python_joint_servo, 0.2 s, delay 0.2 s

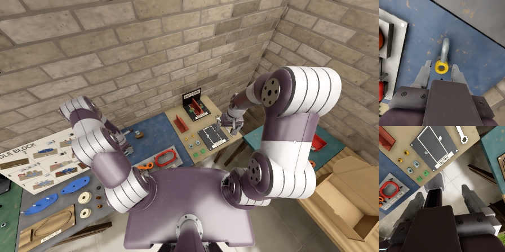R joints 4 2 30 115 0 33 -4, 356 -208 287, 0 0 -100, 0 -100 0, 94. L joints 38 56 20 95 0 10 97, 354 414 54, -1 -1 -100, 71 70 -2, 50. Torso joints 871. Base. Camera 11 0 883, 53 -1 -85, -2 -100 0
right.servo_j([0.070, 0.038, 0.524, 2.006, 0.002, 0.573, -0.073])
right.gripper.move(0.094)
left.servo_j([0.655, 0.971, 0.351, 1.654, 0.006, 0.180, 1.689])
left.gripper.move(0.050)
torso.move(0.871)
base.move(0.000, 0.000, 0.000)

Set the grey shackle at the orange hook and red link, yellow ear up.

left.servo_j([0.656, 0.985, 0.358, 1.647, -0.001, 0.156, 1.694])
base.move(0.000, 0.000, -0.001)
